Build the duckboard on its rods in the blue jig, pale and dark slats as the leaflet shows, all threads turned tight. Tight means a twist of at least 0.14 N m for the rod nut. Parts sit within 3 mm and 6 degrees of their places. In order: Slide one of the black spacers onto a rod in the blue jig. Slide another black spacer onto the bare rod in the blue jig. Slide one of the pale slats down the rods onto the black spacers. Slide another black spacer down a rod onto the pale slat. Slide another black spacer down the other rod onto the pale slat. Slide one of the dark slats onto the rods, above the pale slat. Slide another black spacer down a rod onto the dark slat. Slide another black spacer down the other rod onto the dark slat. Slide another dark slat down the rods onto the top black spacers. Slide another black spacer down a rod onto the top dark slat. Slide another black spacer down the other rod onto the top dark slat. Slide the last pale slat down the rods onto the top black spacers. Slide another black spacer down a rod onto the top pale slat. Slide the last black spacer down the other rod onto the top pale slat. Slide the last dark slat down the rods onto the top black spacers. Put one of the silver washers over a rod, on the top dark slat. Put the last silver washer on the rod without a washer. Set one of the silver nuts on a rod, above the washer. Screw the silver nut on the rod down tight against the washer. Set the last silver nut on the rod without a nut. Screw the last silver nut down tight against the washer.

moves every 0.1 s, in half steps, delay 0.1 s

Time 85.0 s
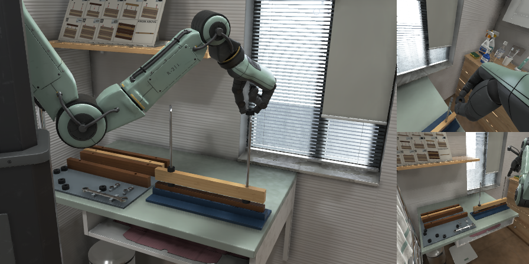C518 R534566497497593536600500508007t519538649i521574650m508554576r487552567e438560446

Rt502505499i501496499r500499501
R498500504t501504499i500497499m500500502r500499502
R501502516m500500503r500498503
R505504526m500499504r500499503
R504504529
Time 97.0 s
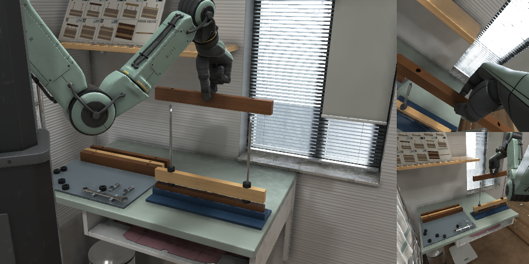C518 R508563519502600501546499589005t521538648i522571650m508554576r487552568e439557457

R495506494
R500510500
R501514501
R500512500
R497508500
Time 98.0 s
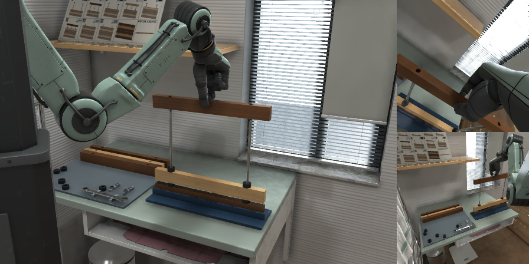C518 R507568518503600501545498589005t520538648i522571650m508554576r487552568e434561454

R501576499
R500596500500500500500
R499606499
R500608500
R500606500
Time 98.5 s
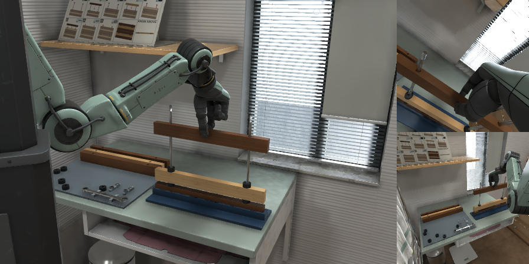C518 R507592517501600501545498589005t521538648i522571650m508554576r487552568e427564450

R499602499
R499582499
R499558499t501513497i502487496
R500532500t500504499i500496499
R500512500t500499500i500501500
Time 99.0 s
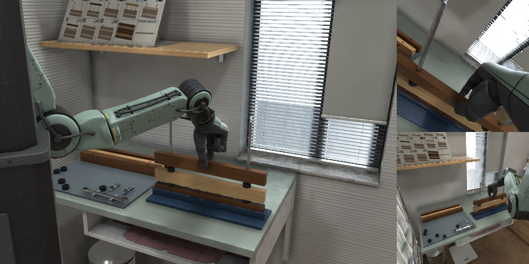C518 R507615517502600501545498589006t520538648i522572650m508554576r487552568e422567447

hold
Rt500499500
Ri500501500
Rt501497500i500503500
Rt500493500i498509500m500499503r500499503
Rt499492500m500499504r500497507
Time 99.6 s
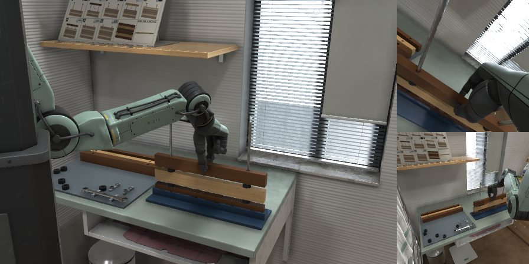C518 R507615517502600501545498589013t521533648i521577650m508554577r487551568e421567447

Rt499496500m500499509r500497508
Rm500500506r500498507
R500490500t500501500m500500503r500500505
R499462499m500500503
R487444495r500500502
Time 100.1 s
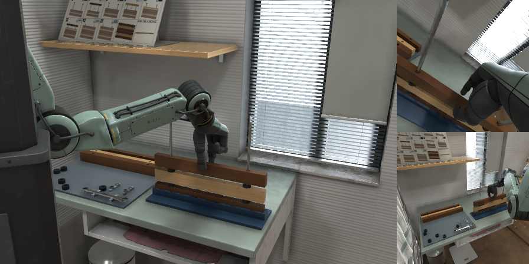C518 R507613517502600502545498589019t520529648i520583650m508553584r487548578e421567447

R465452489501504501500
R439472480503506503500m499500503
R413484474504508504500
R398492474503510506500
R393500481503512506500m500500501
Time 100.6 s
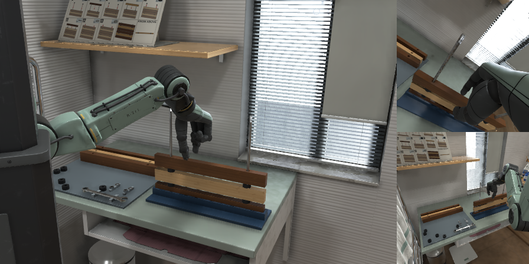C518 R489603513500600504551496586019t520530648i520583650m508552589r487548580e406571439

R395508495504514507500
R402518514505516509500
R408528533507516507500
R412534546507516507500
R416538553507516507500
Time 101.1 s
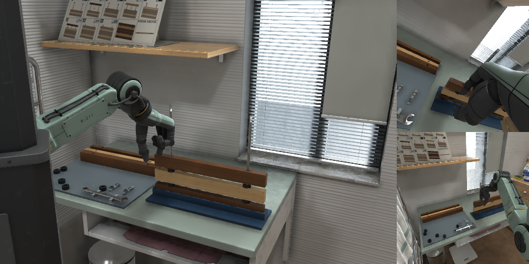C518 R464607517496600509562495578019t520530648i520583650m508552589r487548580e391572430

R415540556507516507500
R415538556507516507500
R414538554507518507500
R414540551508518509500
R412540546510518507500
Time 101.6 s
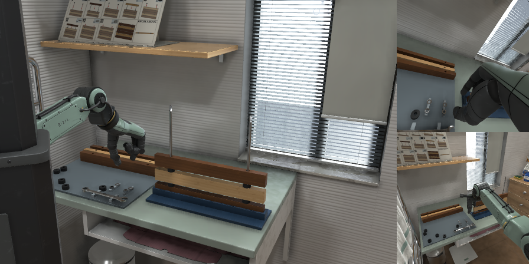C518 R438619534492598516576495565019t520530648i520583650m508552589r487548580e389572423

R408540538510520507500
R403540527508520509500
R403540516509520510500
R404540504509520510500
R404540496507520510500
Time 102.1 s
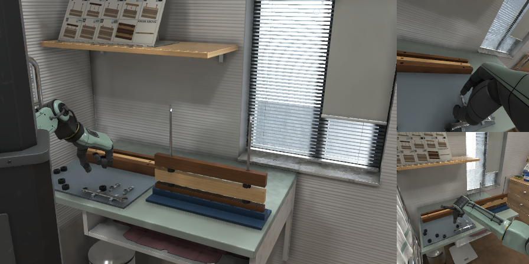C518 R412630541490596526587496548019t520530648i520583650m508552589r487548580e392572422

R407538490507520510500
R415534491507518510500
R437526493505514509500
R458516495503510506500
R482508498
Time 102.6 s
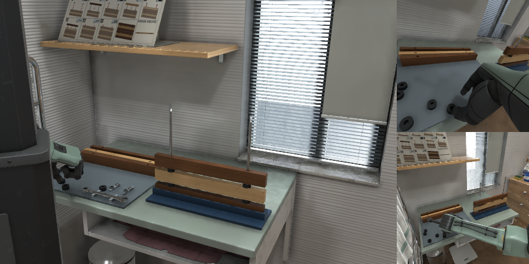C518 R392638540489593534594499534019t520530648i520583650m508552589r487548580e394572425

R497502500
hold
hold
R495514510
R491528517
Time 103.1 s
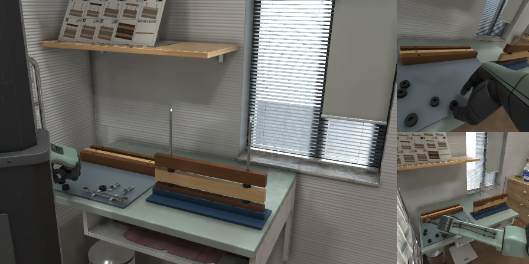C518 R391639541488593534594500534019t520530648i520583650m508552589r487548580e394572426

R492526515
R495520507t499501500i500496499
R499516501t500504500i501493499
R500514500t500508500i501494500
Rt500510500
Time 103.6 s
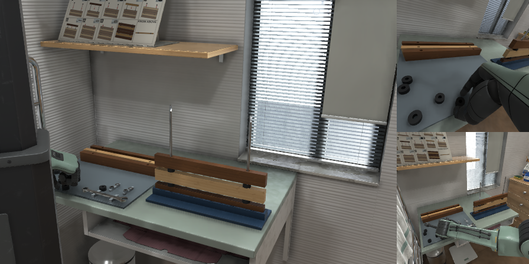C518 R390645543488594533594500534012t520533648i521577650m508552589r487548580e393572429

R500502500t500503500i500496500
R500502500t500499500i500499500
Rt500503499i500495499r500500499
Rt501507498i501492498m500500497r500500497
Rt501510497i501490497m500500496r500500496
R500496500
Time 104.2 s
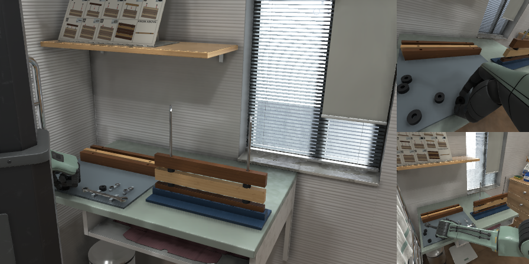C518 R390645543488593533594500534009t520536649i521575650m508552588r487548578e393572429

R503468500t500511498m500500496r500500497
R508436500m500500496r500500497
R527418497i501491498m500500496r500500497
R547414495m500500496r500501497
R560414497m500500496r500501497
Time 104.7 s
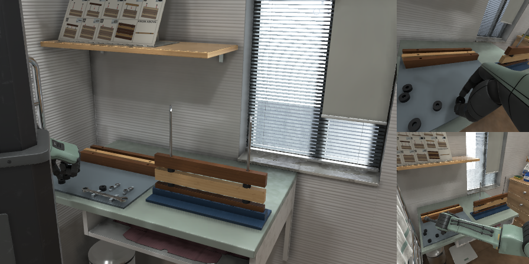C518 R394631542488593533594500534007t520537649i521575650m508553582r487548573e393572425

R565416497
R565416494m500501497r500501497
R565416492
R564418487
R564418482m500501499r500502499
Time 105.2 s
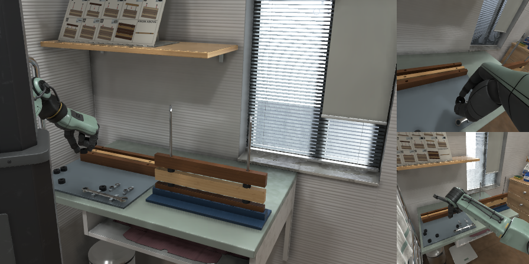C518 R410610540487593533594501534008t520537649i521575650m508554577r487550569e392572422

R561418474
R559418467
R557420461
R556422457
R563428456
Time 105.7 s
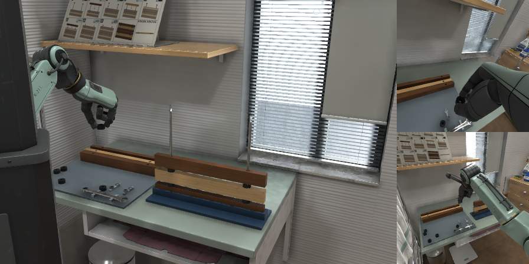C518 R428585531487593534594500534008t520537649i521575650m508555576r487552568e390572423

R570436461
R582446471
R591458481
R598472492
R603482500
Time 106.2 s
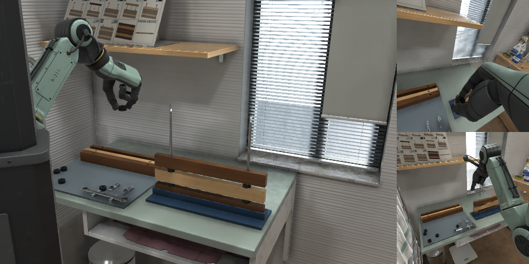C518 R447570522487593534594500534008t520537649i521575650m508555576r487552568e393572432

R605486505
R599490507
R579494506
R556496505
R530496503
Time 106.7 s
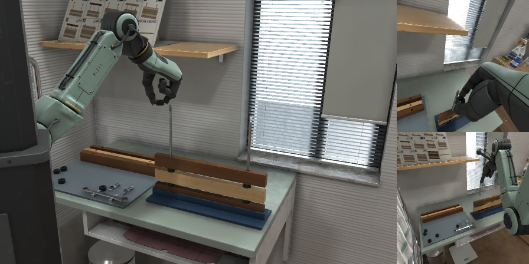C518 R474567523487593533594501534008t520537649i521575650m508555576r487552568e407570445

hold
hold
hold
R502504514
R503506527
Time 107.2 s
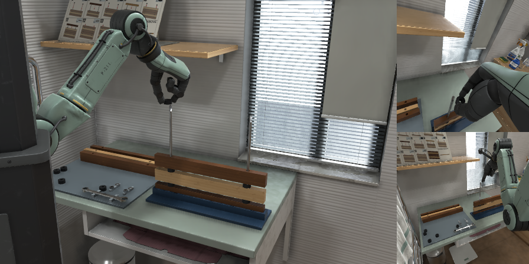C518 R478566523488593533594500534008t520537649i521575650m508555576r487552568e409570446

R503504530
R505502526
R502506514
R500508503
R499512499
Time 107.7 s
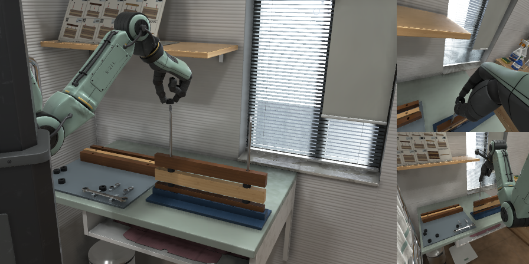C518 R479568530488594533594500534008t520537649i521575650m508555576r487552568e411569449

R499520499
R500544500
R500570500
R500592500
R500604500
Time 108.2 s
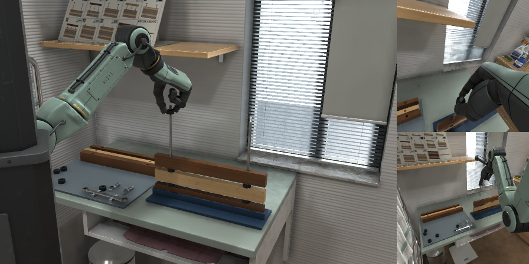C518 R479580530488594533594500534008t519537649i521575650m508555576r487552568e405571443

R499608499
R499606499
R500586500
R500560500t500507498i501493498
R499532499t500502499i500498499
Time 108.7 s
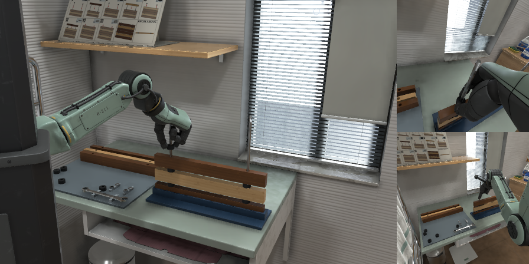C518 R479605530487594533594501534008t519537649i521575650m508555576r487552568e399572438

R499512499t500499500i500501500
R500504500
Rt500499500i500501500
Rt500499500
Rt500497500i499503500
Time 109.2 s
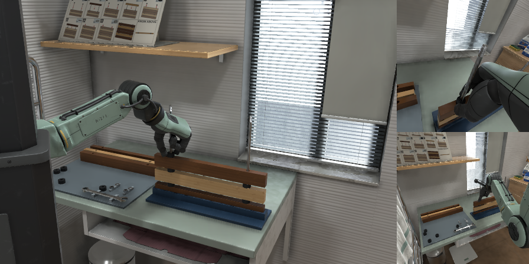C518 R479610530488593533594500534011t519535649i521577650m508555576r487552568e398572437

Rt500494500i499506500m500498503r500499503
Rm500499504r500499506
Rm500499509r500499506
Rm500501506r500499506
R503496492m500500504r500498505
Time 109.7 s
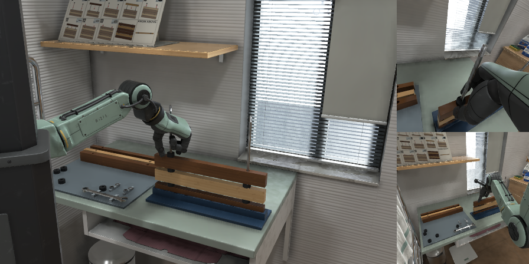C518 R479610530488593533594500534019t519530649i520583650m508553584r487550574e398572437

R511486468m500500503r500498505
R515478448m500500503
R502474446
R478480458m500500503
R443486479
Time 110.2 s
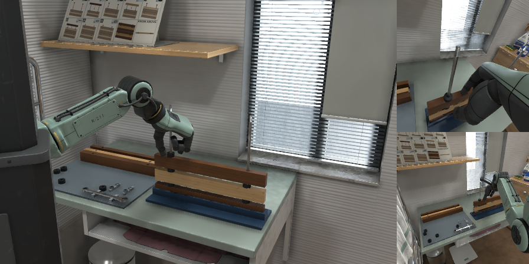C518 R479604518488593534594500534019t519529649i520583650m508553587r487548579e394572432

R415496502499498501500
R407510526499498501500
R409524543
R413530550
R416532553
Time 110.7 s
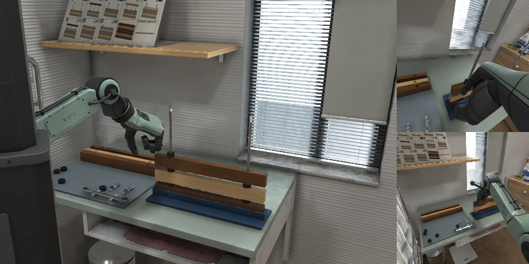C518 R457607524488594533594500534019t519529649i520583650m508553589r487548579e387572424

R415534556
R414532554
R413532550
R413534547
R412536543
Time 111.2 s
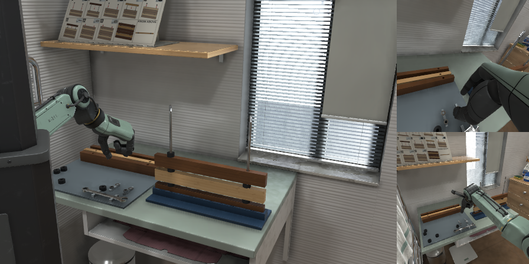C518 R433616539488594533594500534019t519529649i520583650m508553589r487548579e390572423

R409538537
R407540529
R406540524501500501500
R404542517
R406544513
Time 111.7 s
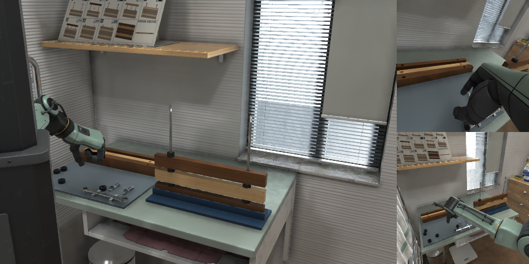C518 R405628549489594534594499534019t519529649i520583650m508553589r487548579e392572430

R407542512
R413540509
R433530507
R456520505
R479508503
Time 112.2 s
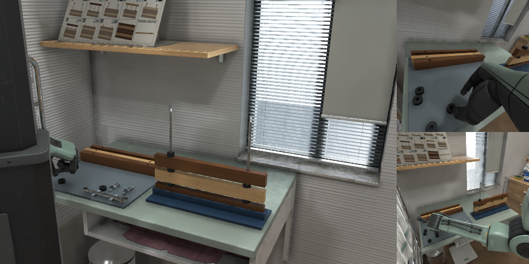C518 R385637551489593534594499534019t519529649i520583650m508553589r487548579e390572436

hold
hold
hold
hold
R497516508
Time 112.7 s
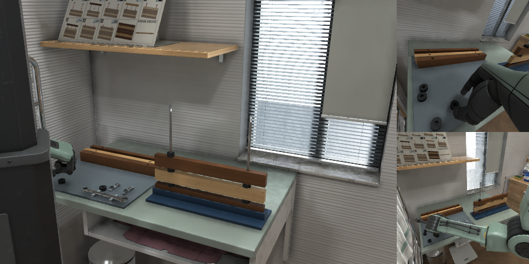C518 R384638551488593533594500534019t519529649i520583650m508553589r487548579e390572437

R495530515
R495526513
R497518506t500502500i500497500
R500516500t501505500i501494500
R500514500t501509500
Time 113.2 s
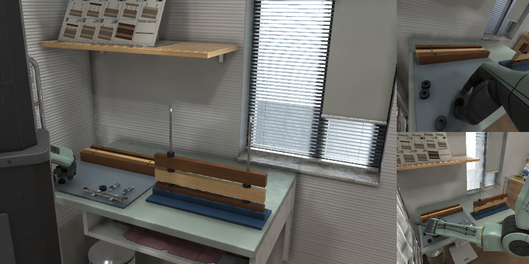C518 R383644554488593533594500534018t519530649i520582650m508553589r487548579e389572441

Rt500505500i501494500
R500502500t500504500i501494500
Rt500505500i500495500
Rt500501500i500498500
R500504500t500505498i500496498m500500499r500500499
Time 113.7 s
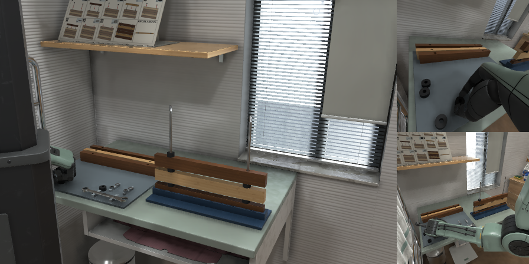C518 R383645554487593533594500534009t520536649i521574651m508553589r487548579e389572441

Rt500509497i501492497m500500496r500500497
R500498500t501511497i502490497r500500496
R504472499m500500496
R511440498t501509498i501493498m500500496r500500497
R532428490t500507498i500494498m500500496r500500497
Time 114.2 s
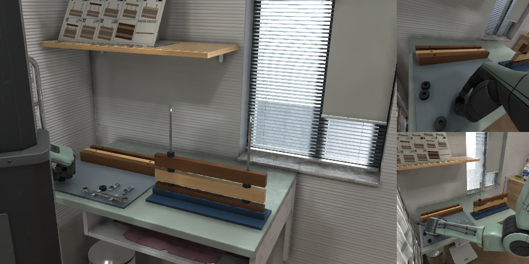C518 R384639554488593533594500534007t520537649i522573650m508553584r487548575e389572439

R556430481t501508498i501493498m500500496r500500497
R575434478t501509498i502491498m500500496r500501497
R583440475t501510498r500501497
R585442474i501491497m500500497r500501497
R583440472m500501497r500501497
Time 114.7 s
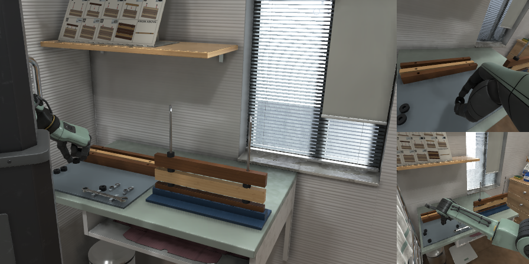C518 R404621547487593533594501534007t520537649i522573650m508553578r487550570e392572428

R583440470
R583442470501502499500
R582442468r500502499
R582442465
R582442465
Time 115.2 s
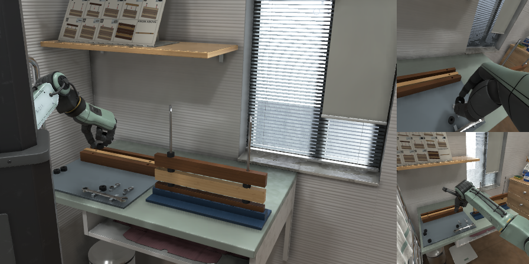C518 R424606539487593534594501534008t520537649i521573650m509554576r487551568e391572423

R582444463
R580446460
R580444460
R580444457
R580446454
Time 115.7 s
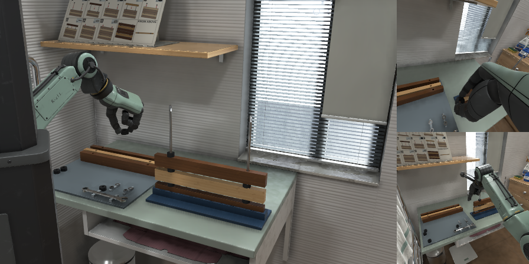C518 R449588526487593534594501534008t520537649i521573650m509554576r487552567e389572425

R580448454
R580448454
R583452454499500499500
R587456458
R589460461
